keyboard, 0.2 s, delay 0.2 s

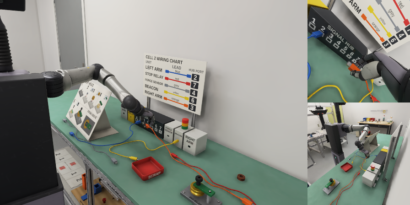R -17 481 1037, 7 99 15, 81 -15 57, 12, tips 14 28 105, 18 52 106, 4 52 106, -11 47 102. Base. Camera 585, 1 32 95, 100 -4 0

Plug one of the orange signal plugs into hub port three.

> d8 r14 w3 i1 e4 l5 x12
